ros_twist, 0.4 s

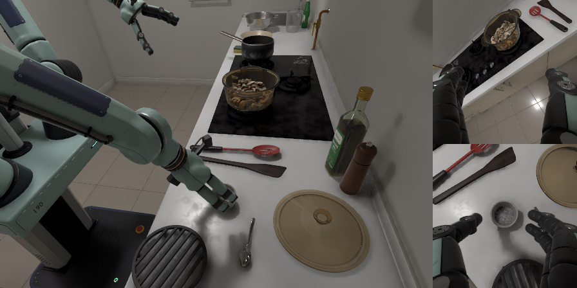R 694 -75 83, 35 35 -87, 71 -71 0, 88, tips 0 -56 177, 15 54 178, -15 54 178. L 369 503 309, 74 0 -67, -37 -83 -41, 152, tips 0 92 177, 15 -91 178, -15 -91 178. Camera 807 -479 581, -18 74 -64, 98 19 -6

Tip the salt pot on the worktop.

right_twist: {linear: {x: 0.024, y: 0.023, z: -0.091}, angular: {x: 0.00, y: 0.00, z: 0.00}}
right_gripper: {position: 0.088}
right_thumb: {thumb_x: 0.000, thumb_y: 0.000, thumb_z: 0.000}
right_index: {index_x: 0.000, index_y: 0.000, index_z: 0.000}
right_middle: {middle_x: 0.000, middle_y: 0.000, middle_z: 0.000}
left_twist: {linear: {x: 0.000, y: 0.000, z: 0.000}, angular: {x: 0.00, y: 0.00, z: 0.00}}
left_gripper: {position: 0.152}
left_thumb: {thumb_x: 0.000, thumb_y: 0.000, thumb_z: 0.000}
left_index: {index_x: 0.000, index_y: 0.000, index_z: 0.000}
left_middle: {middle_x: 0.000, middle_y: 0.000, middle_z: 0.000}
